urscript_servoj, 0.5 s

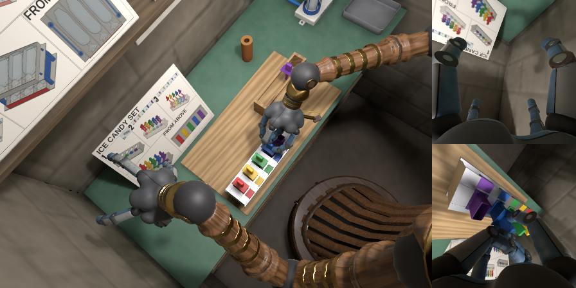R joints 34 41 -95 103 62 -69 -28, 486 161 158, -14 54 -83, -4 83 55, 0, tips 0 36 114, 21 0 180, -1 -7 138, -20 -1 180. L joints 82 20 -53 136 9 -103 -18, 566 576 421, 59 40 -71, -80 12 -59, 195, tips 0 110 179, 110 0 179, 0 -110 179, -110 0 179. Torso joints 538. Base. Camera 271 431 1211, 31 -11 -94, -63 -77 -11
servoj([0.5885, 0.7222, -1.6619, 1.8010, 1.0755, -1.1999, -0.4974]) # right
rq_move(255) # right
set_thumb([0.000, 0.036, 0.114]) # right
set_index([0.021, 0.000, 0.180]) # right
set_middle([-0.001, -0.007, 0.138]) # right
set_ring([-0.020, -0.001, 0.180]) # right
servoj([1.4342, 0.3483, -0.9222, 2.3807, 0.1613, -1.7938, -0.3072]) # left
rq_move(0) # left
set_thumb([0.000, 0.110, 0.179]) # left
set_index([0.110, 0.000, 0.179]) # left
set_middle([0.000, -0.110, 0.179]) # left
set_ring([-0.110, 0.000, 0.179]) # left
set_torso([0.538])
set_base([0.000, 0.000, 0.0000])

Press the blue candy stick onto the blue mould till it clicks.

servoj([0.5840, 0.7236, -1.6597, 1.8036, 1.0728, -1.2066, -0.4873]) # right
set_thumb([0.000, 0.034, 0.121]) # right
set_index([0.006, 0.000, 0.173]) # right
set_middle([0.000, -0.015, 0.127]) # right
set_ring([-0.008, 0.004, 0.174]) # right
servoj([1.4359, 0.3471, -0.9218, 2.3842, 0.1619, -1.7954, -0.3084]) # left
set_base([0.000, 0.000, -0.0002])
